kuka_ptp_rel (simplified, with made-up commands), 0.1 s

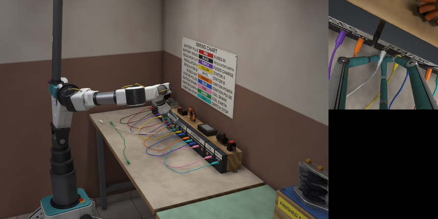R joints 115 52 -114 97 -102 65 -31, 667 -267 53, 42 -8 -91, -19 -98 0, 4, tips 0 -16 198, 4 2 201, -2 3 199. Torso joints 264. Base. Camera -430 -2183 997, 44 83 -34, 88 -47 0

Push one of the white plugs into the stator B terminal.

GRIP(52.5)
